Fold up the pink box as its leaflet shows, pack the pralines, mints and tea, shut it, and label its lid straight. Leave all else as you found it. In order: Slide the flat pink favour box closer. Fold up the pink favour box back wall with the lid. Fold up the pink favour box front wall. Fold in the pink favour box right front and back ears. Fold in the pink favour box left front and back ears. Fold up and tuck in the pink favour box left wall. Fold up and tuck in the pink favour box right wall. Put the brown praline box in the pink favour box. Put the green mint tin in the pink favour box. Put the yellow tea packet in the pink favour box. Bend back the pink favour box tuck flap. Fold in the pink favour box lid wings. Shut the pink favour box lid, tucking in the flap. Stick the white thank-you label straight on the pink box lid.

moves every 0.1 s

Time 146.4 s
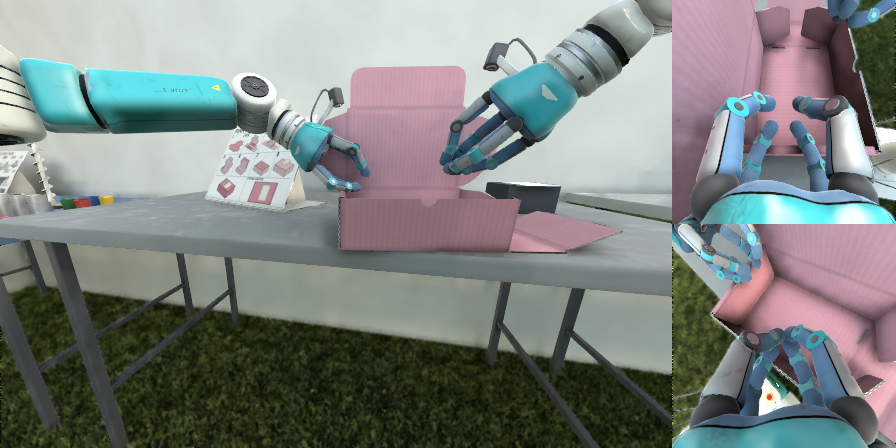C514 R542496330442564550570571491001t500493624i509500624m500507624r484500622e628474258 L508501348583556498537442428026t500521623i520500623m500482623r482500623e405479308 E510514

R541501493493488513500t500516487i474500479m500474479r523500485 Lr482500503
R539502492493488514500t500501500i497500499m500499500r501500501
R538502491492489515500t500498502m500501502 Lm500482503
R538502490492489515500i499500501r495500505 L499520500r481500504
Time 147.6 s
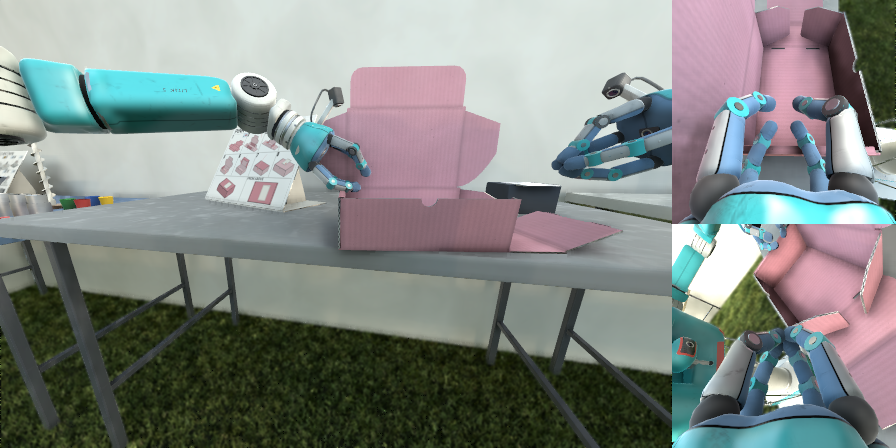C514 R573496321411541518540591492001t500493624i509500625m500507624r491500625e636488242 L508501348583556498537442428027t500521623i520500623m500481623r481500623e405479308 E510514

R500499511499498493500t500489502i506500500m500508501r494500500 L499504501t500495500i495500500m500502501r502500501
R501498520498496486500t500466504i531500503m500533504r470500502 L499490501499501501500i495500500m500504500r505500500
R501496524498496483500t500453501i542500501m500545501r456500500 L501479500502503501500t500495500i495500500m500506499r506500499
R501495523498496482500t500464498i542500498m500543498r459500498 L503473497505506502500t500497498i494500497m500508496r509500496
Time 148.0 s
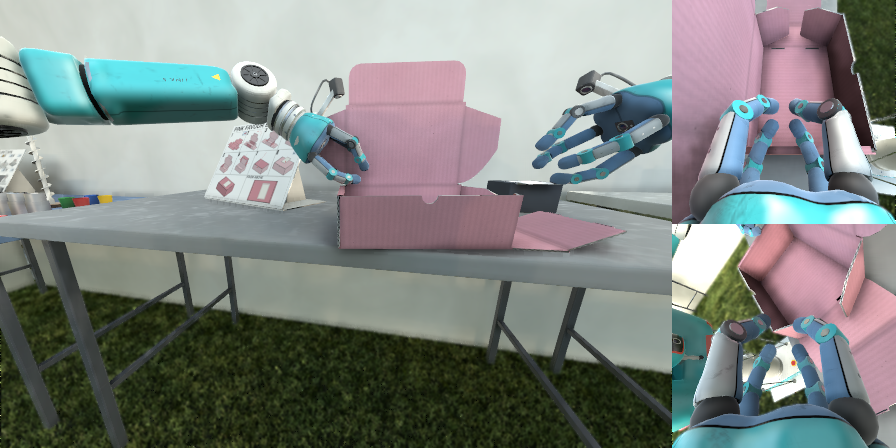C514 R574496327418555513555583493053t500464627i530500627m500530628r471500626e631482251 L508496348582557496537443427019t500516623i516500623m500483624r484500624e406476307 E510514

R502496522498495482500t500479496 L505484495507510505500t500490495i485500492m500517491r517500491
R501497524498495483500 L506496497509512507500t500498499i495500498m500505498r505500498
R501497524498496483500m500505498r495500499 L506502496510514508500t500494498i491500496m500509496r509500496
R501496521498496483500i502500499 L506502495510514508500t500491495i486500491m500514491r514500491
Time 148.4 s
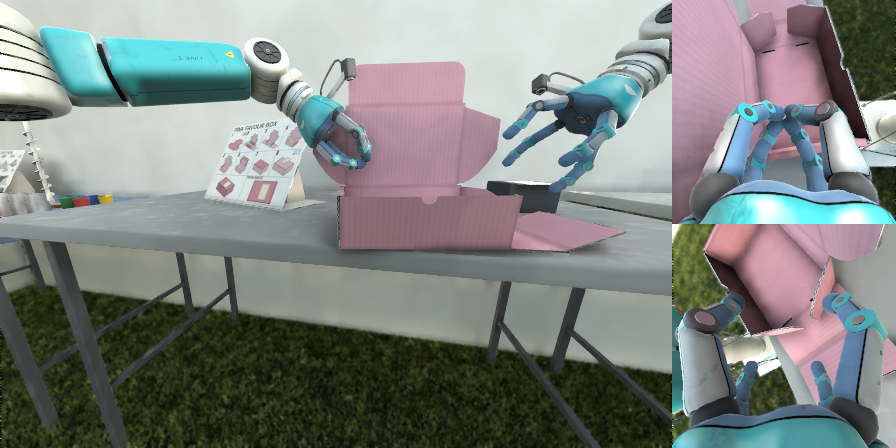C514 R574495337434575505575566495100t500444623i556500624m500556624r445500623e620473265 L510493347575566491528456415005t500510621i508500620m500492620r493500620e412472309 E510514

R500497512499497489500 L506502496510514508500t500503502i505500503m500495503r494500503
L506502496510514508500t500505503i507500504
Rt500501500i499500500m500499500 L507501495510513508500
R500498499 L506502495510513508500
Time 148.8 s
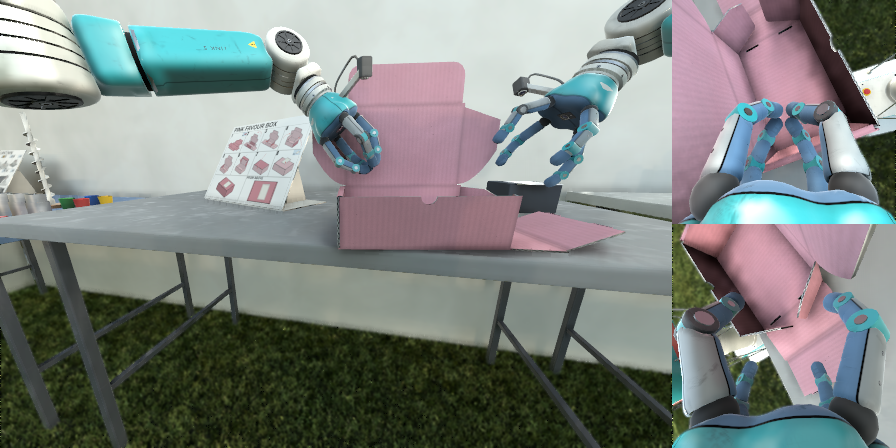C514 R575495341441581502581559496100t500443623i556500623m500556623r445500623e615469270 L513495345564576487514472405011t500513623i512500623m500488623r488500623e420469310 E510514

L505503496510514508500
L506502496510514508500
L507502495510513508500
L506501495509513507500
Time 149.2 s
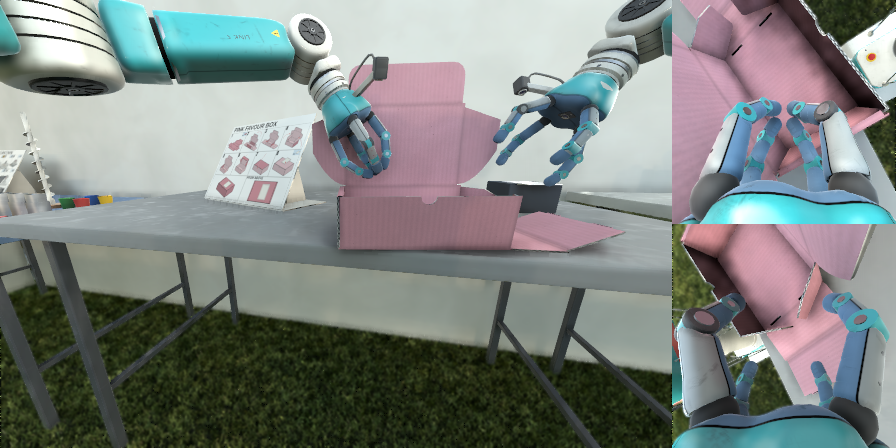C514 R575495341441581503581559496098t500444623i556500623m500556623r445500623e615469270 L515497343552585487496487401013t500513623i513500623m500487623r487500623e428465311 E510514

L506502495509514507500
L506502496510514508500
L506503496510513508500
L507504495510513508500
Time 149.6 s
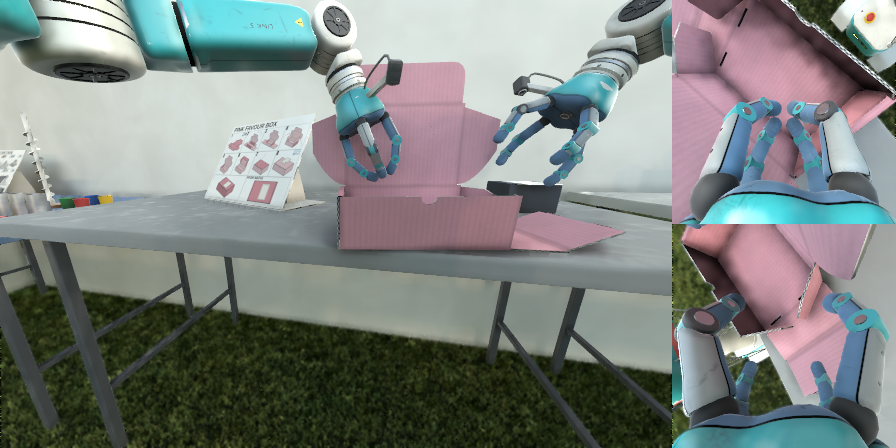C514 R575495341441581503581559496098t500444623i556500623m500556623r445500623e615469270 L518498342539591491477500403013t500513623i513500623m500487623r487500623e435462310 E510514

L506506495510514508500
L506508495510513507500
L505517495508511506500
L503526496506508504500
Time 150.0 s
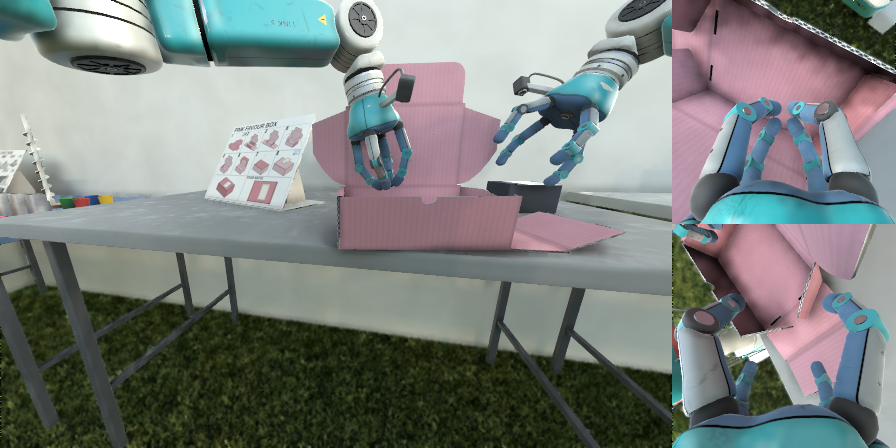C514 R575495341441581503581559496098t500444623i556500623m500556623r445500623e615469270 L520503340528596497459510409013t500513623i513500623m500487623r487500623e440461310 E510514

L502533498503504502500
L500535499
L500528499
L499520499
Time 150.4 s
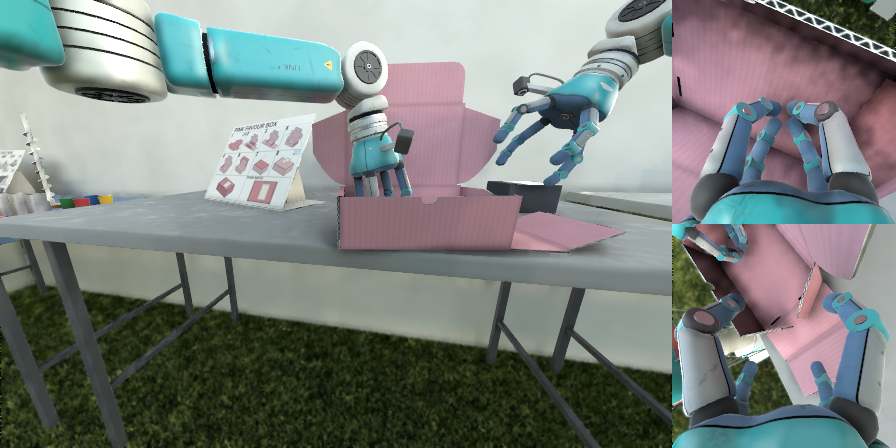C514 R575495341441581503581559496098t500444623i556500623m500556623r445500623e615469270 L520517340526597499455511411013t500513623i513500623m500487623r487500623e440468310 E510514

L500514499
R500499499 L500513498
L500512498
L500516499
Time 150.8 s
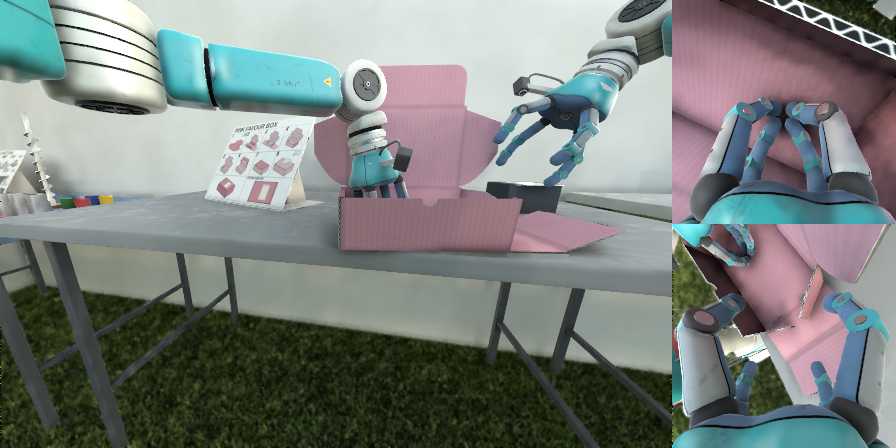C514 R575495341441581503581559497098t500444623i556500623m500556623r445500623e615469270 L520521340527596499455512411011t500512622i513500623m500487623r489500622e440471311 E510514

L500516500r497500502
Lt500503503r495500503
Lt500502501i496500498m500504498r499500501
Lt500499500i491500496m500509496r504500499
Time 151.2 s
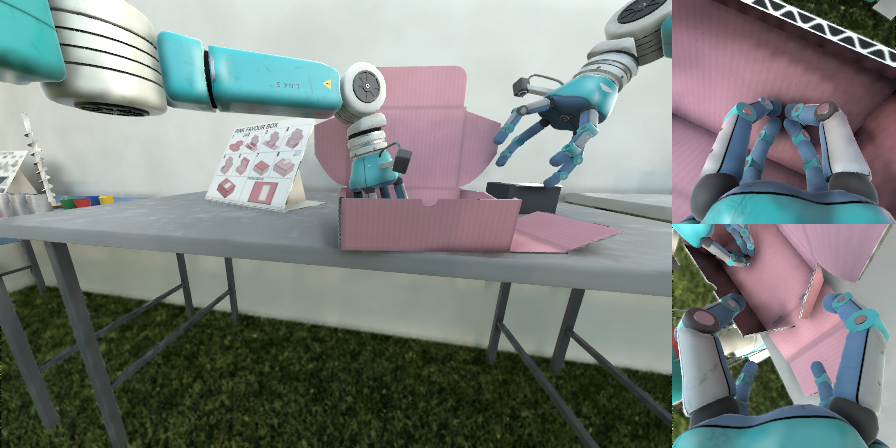C514 R575495341441581503581559497098t500444623i556500623m500556623r445500623e615469270 L520522340527596499455512411010t500511621i513500623m500487623r491500621e440471311 E510514

L501515501t500496498i488500493m500512493r508500496
Lt500495498i488500493m500512493r509500495
R501499502 Lm500511494
Lt500496499i489500494m500512494r509500495
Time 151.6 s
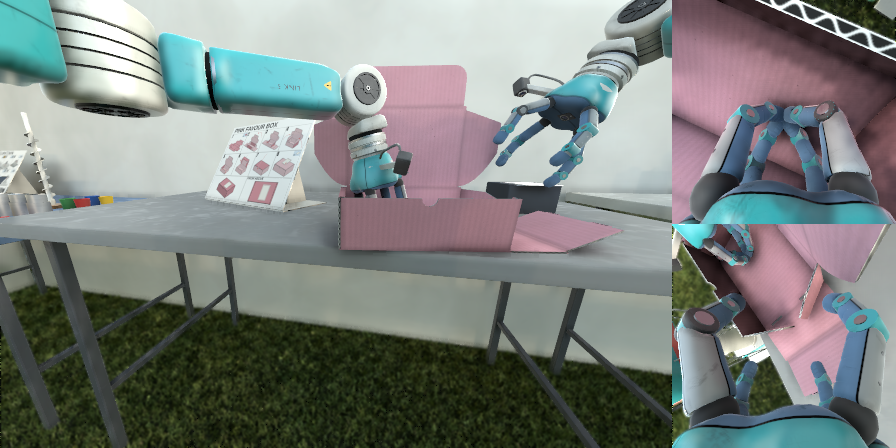C514 R575495341441581503581559496098t500444623i556500623m500556623r445500623e615469270 L521522340527596499455512411002t500508618i506500620m500492620r494500619e440471311 E510514

R500500502 Lt500495499i488500493m500513493r510500494
hold
Li489500493
hold
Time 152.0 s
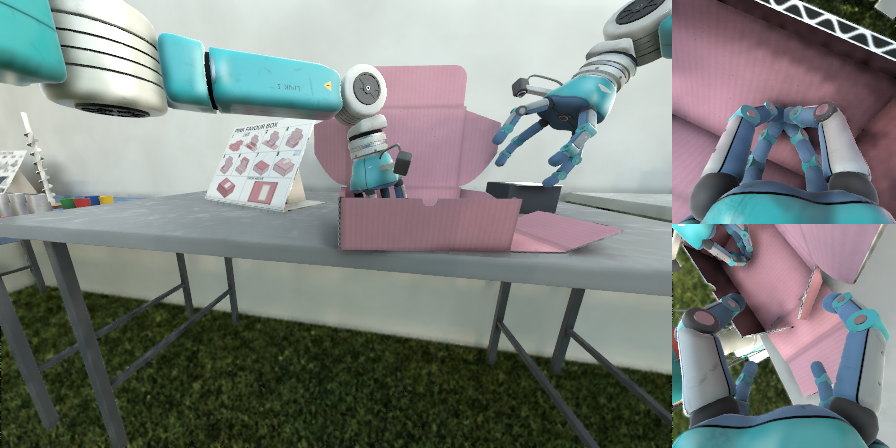C514 R575495341441581503581559497098t500444623i556500623m500556623r445500623e615469270 L521522340527596500455512411001t500507618i506500620m500493620r495500619e440471311 E510514

R500507501499500499500 Lt500497499i491500494m500511494r508500495
R500524500499500496500 Lt500498500i491500495m500510495r507500496
R498537499500500494500 Li492500495
R497541499500500493500
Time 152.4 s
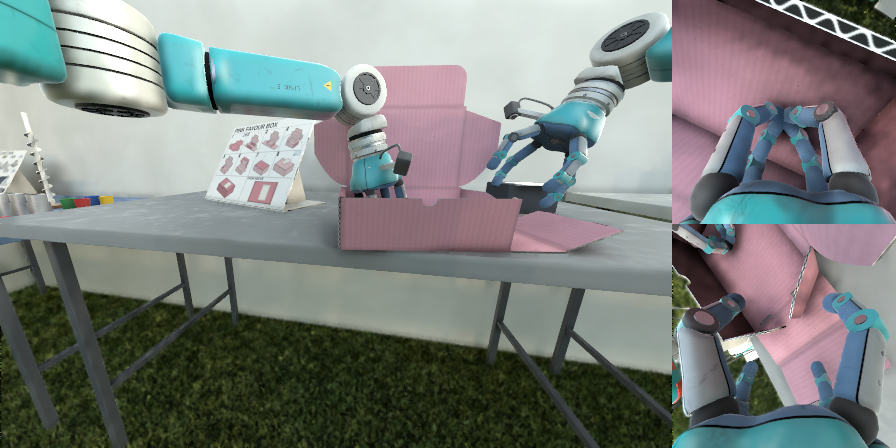C514 R574506341447585502584553496098t500444623i556500623m500556623r445500623e615473270 L521522340527596500455512411001t500507618i506500620m500493620r495500619e440471311 E510514

R490533500501500495500
R476519501502499497500
R466507501503500499500e495501504
R462502501504500500500
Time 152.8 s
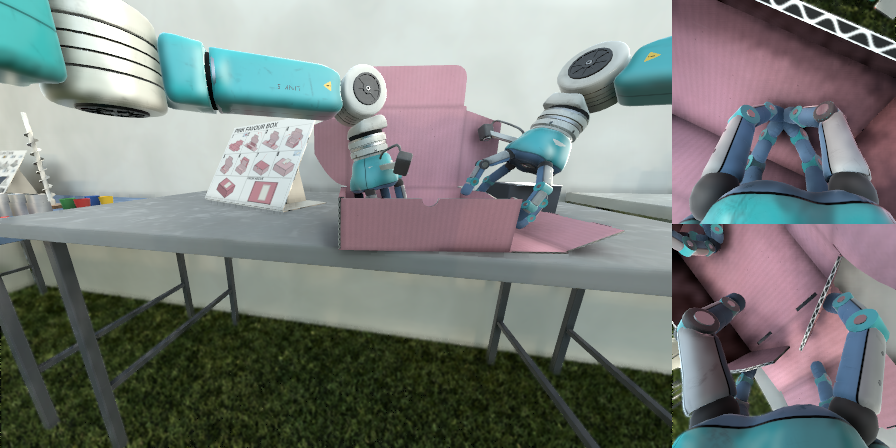C514 R565514341450587504587550498098t500444623i556500623m500556623r445500623e614477271 L521522340527596500455512411001t500507618i506500620m500493620r495500619e440471311 E510514

R463501501504500500500
R461501501504500500500
R466500501i501500500
R482499501r499500500
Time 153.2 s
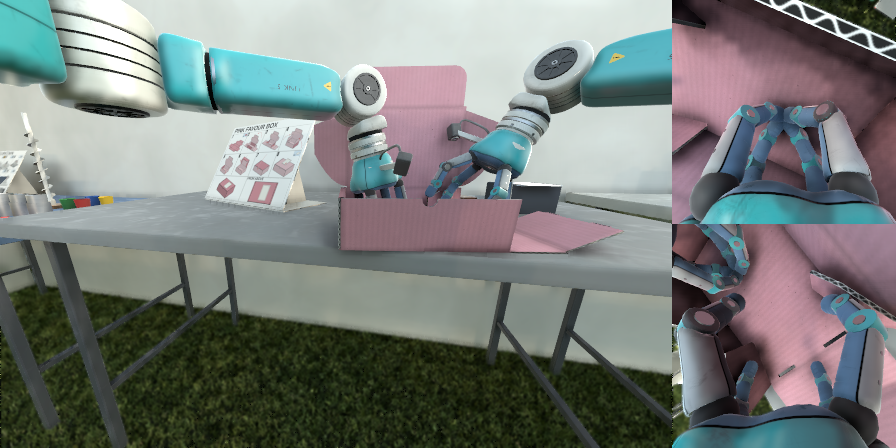C514 R549514341450586509587550500098t500444623i554500623m500556623r445500623e611477273 L521523340527596500455512411001t500507618i506500620m500493620r495500619e440472311 E510514

Ri503500500
Rr498500500
hold
hold
Ri502500499
